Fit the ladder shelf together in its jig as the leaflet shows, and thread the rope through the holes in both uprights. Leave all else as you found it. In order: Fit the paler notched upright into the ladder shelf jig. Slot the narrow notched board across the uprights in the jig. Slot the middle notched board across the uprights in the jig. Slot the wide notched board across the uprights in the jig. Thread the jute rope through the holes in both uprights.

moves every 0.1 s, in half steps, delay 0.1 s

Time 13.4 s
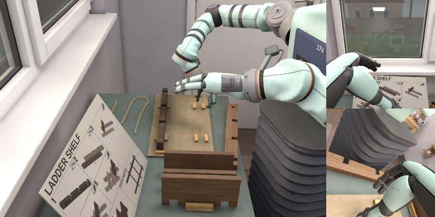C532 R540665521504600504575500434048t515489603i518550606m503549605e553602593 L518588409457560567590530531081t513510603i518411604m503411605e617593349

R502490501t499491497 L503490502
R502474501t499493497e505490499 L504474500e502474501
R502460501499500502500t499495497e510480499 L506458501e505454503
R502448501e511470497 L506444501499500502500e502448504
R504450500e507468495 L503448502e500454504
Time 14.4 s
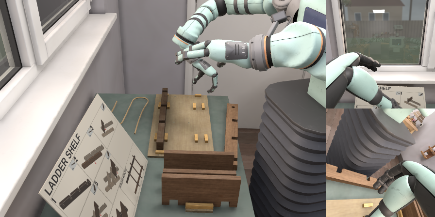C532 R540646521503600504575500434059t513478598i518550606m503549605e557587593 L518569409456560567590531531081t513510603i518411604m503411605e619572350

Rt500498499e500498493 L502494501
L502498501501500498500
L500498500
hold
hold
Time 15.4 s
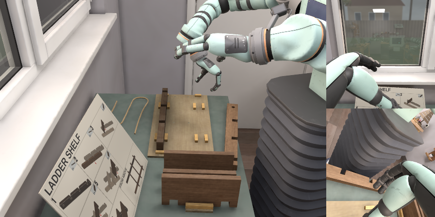C532 R546649524496600507580507440059t514478598i518550606m503549605e561588595 L518568409457560567590530531081t513510603i518411604m503411605e619571350

R575552534510470527500
R578554533509468528500
R578558533511470529500
R573562533510472527500
R566566529508474526500
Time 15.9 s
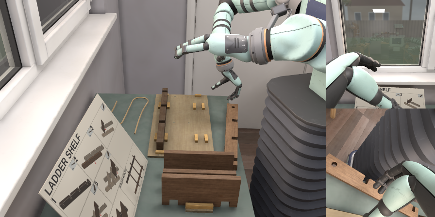C532 R565665533468594511587534465059t514478598i518550606m503549605e572595601 L518568409457560567590530531081t513510603i518411604m503411605e619571350

R555564525508478523500
R545558519506482517500
R531542513505488512500
R520526509502492508500
R510512506
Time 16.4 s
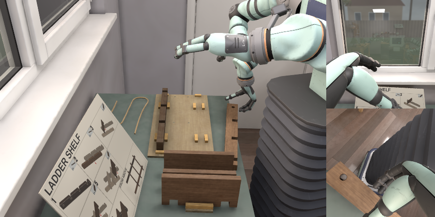C532 R576679538453587510585549482059t514478598i518550606m503549605e581604602 L518568409457560567590530531081t513510603i518411604m503411605e619571350

hold
hold
hold
hold
R501506503
R501514505
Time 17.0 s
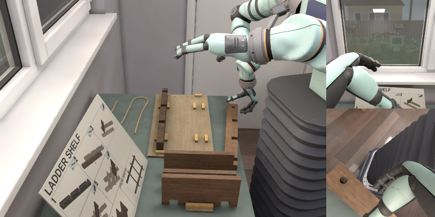C532 R577681538451587509585550483059t514477598i518550606m503549605e583605602 L518568409457560567590530531081t513510603i518411604m503411605e619571350

R503524511
R504530514
R501532510e515516497
R500532504
R499526502
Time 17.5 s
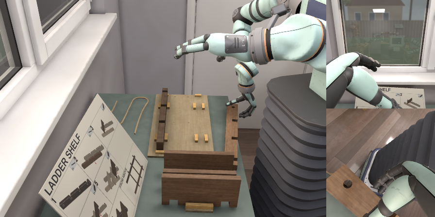C532 R577690541451587509585550483059t514477598i518550606m503549605e586608601 L518568409457560567590530531081t513510603i518411604m503411605e619571350

R497520501
R493512500
R490506501
R489502503
R491500504
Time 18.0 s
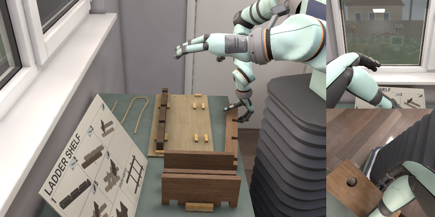C532 R575694541451587509585550483060t514477598i518550606m503549605e585610600 L518568409457560567590530531081t513510603i518411604m503411605e618571350

R495498501
R497494501
R500490500
R502486501
R499484502
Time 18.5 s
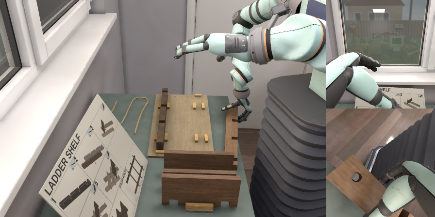C532 R573693541451587509585550483060t514477598i518551606m503549605e584609601 L518568409457560567590530531081t513510603i518411604m503411605e619571350

R499484502i500499499
R499484502
R497484501
R497484501i500499499
R495484501i500499500
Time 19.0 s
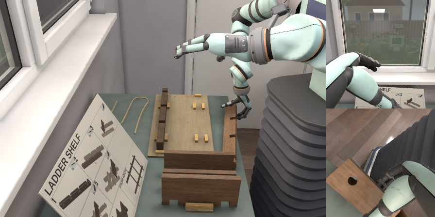C532 R573690541451587509585550483060t514477598i518550605m503549605e584607601 L518568409457560567590530531081t513510603i518411604m503411605e619571350

R495486501m500499500
R496488502i500500501
R495490501m500498500
R495490501
R495490501m500498500
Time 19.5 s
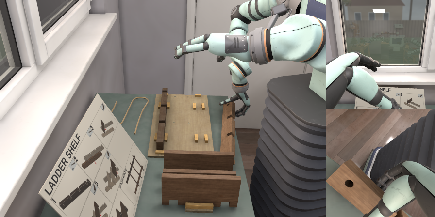C532 R571687542451587509585550483060t514477598i518550606m503549606e582605602 L518568409457560567590530531081t513510603i518411604m503411605e619571350

R492490502m501498499
R492490502m501499499
R494492503m500500499
R494494503m500501500
R492494502
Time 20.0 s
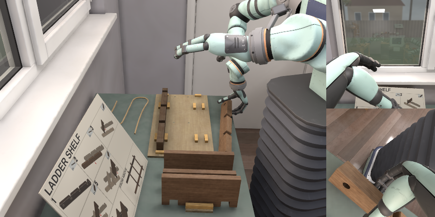C532 R569685542451587509585550483059t514477598i518550606m504547605e581603602 L518568409457560567590530531081t513510603i518411604m503411605e619571350

R493494500m500501501
R493494500
R492494502
R494496503
R496498502
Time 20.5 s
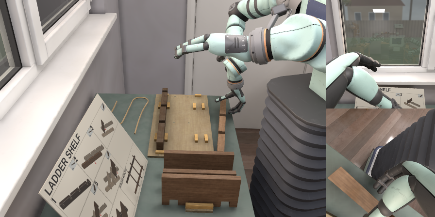C532 R566684543451587509585550483059t514477598i518550606m504549606e580601602 L518568409457560567590530531081t513510603i518411604m503411605e619571350

hold
hold
hold
R503490499t499517507i500516500m500517500
R504480500t499523507
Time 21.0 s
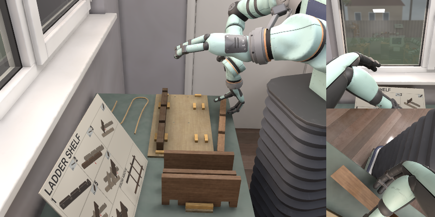C532 R565684543451587509585550483059t514477598i518550606m504549606e580601602 L518568409457560567590530531081t513510603i518411604m503411605e619571350

R504468498t499522505
R502460492500500496500
R495458476501500487500t500510500
R486460460499500478500t500512500
R479468449497500473500t500503500i500498499m500499499
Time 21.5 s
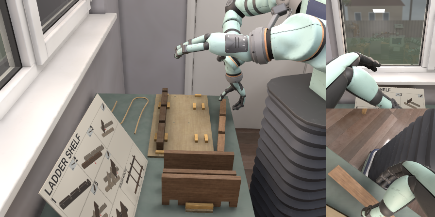C532 R565675539457590509588544483050t513503604i518566606m504566606e576598602 L518568409457560567590530531081t513510603i518411604m503411605e619571350

R475474444497500468500t500508500i500494499m500497499
R474476441497500466500t500503500i500501500m499500500
R476478442497500466500t500504500i500500501m499500500
R478478446496500470500t500503500i500503500m500502500
R480480450497502473500
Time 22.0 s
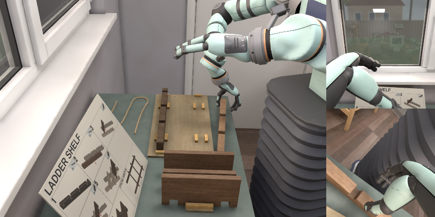C532 R559669523486599507597515482040t513511605i518564606m503565605e560599589 L518568409457560567590530531081t513510603i518411604m503411605e619571350

R484482459497500477500
R487486467497500482500i500501500
R491490479498500487500
R495494488500500493500
R499496495
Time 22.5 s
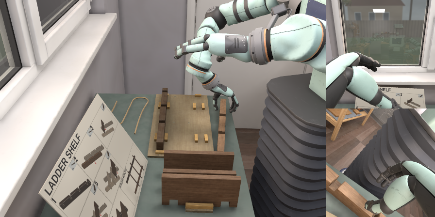C532 R555666514503600504598497482040t513513605i518565605m504566605e552600579 L518568409457560567590530531081t513510603i518411604m503411605e619571350

hold
R502498501500500500500
hold
L502498501
R503508502e500512500 L502508501e498510499
R503524502e497526501 L502524501e498524499
R502540501e493538500 L501540503e497538498
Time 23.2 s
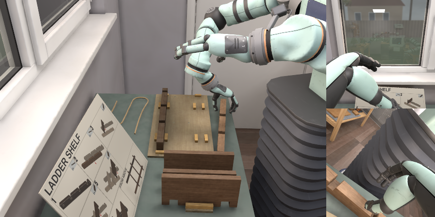C532 R555666513504600505598497482040t513513605i518566605m504566605e552601577 L518569409457560567590530531081t513510603i518411604m503411605e619571350

R500548500e491544499 L499548502e498544496
R502550501e491546499 L500550500e498544496
R501542503e490542501 L502542501e498540496
R501538503500500500500e490540501 L503538502e498538496
R502534501e490538501 L505534503e498536496
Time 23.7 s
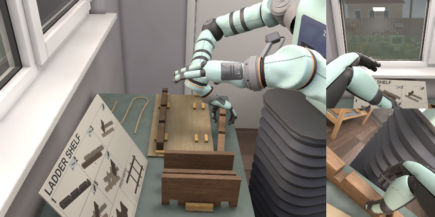C532 R555681514504600505598496482040t513513605i518566605m504566605e549615578 L517584409457560567590530531081t513510603i518411604m503411605e618584349

R502526501e487530502 L505522503e498530496
Re488516505 L506506501e498518496
Le498506499
hold
hold
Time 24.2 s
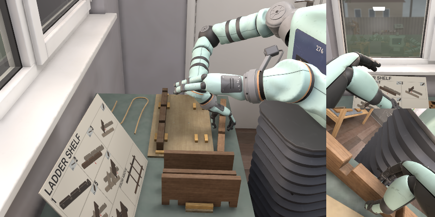C532 R555686514504600505598497482040t513513605i518566605m504566605e547619579 L518588409457560567590530531081t513510603i518411604m503411605e619588349

hold
Rt500503500i500497500m500496500
Rt501510501i501496501m499495502
Rt501515498i501490498m500491497
Rt502519495i501490498m500491497
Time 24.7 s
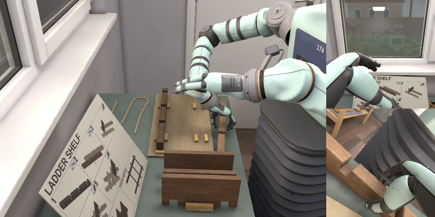C532 R555686514505600505598496482032t513518605i518563606m503562606e547619578 L518588409457560567590530531081t513510603i518411604m503411605e619588349

Rt502519494i501490498m501491497
Rt502518493i500491497m500491496
Rt501518492
Ri500491497
hold
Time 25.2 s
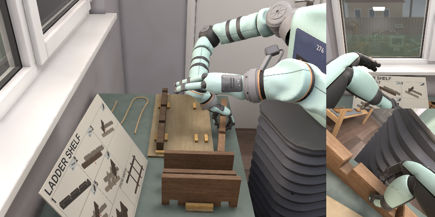C532 R555686514504600505598496482019t514526603i520557604m503557603e547619578 L518588409457560567590530531081t513510603i518411604m503411605e619588349

Rm501492497
hold
hold
R502484501
R502468501500502500500
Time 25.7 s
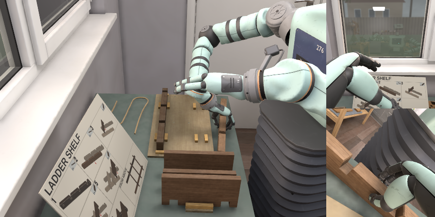C532 R555686514505600505598496482019t514526603i521557604m504557603e547619578 L518588409457560567590530531081t513510603i518411604m503411605e619588349

R495446504500506500500
R487430511500514500500
R468432523500532500500
R449444533500550500500
R443458534500558500500
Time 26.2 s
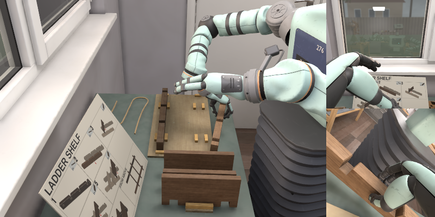C532 R549670517505600504593497464019t514526602i521557604m504557603e549606588 L518588409457560567590530531081t513510603i518411604m503411605e619588349

R445468531502560501500
R450476522502560501500
R457482515501560503500
R462488506502560504500
R466492499503558502500
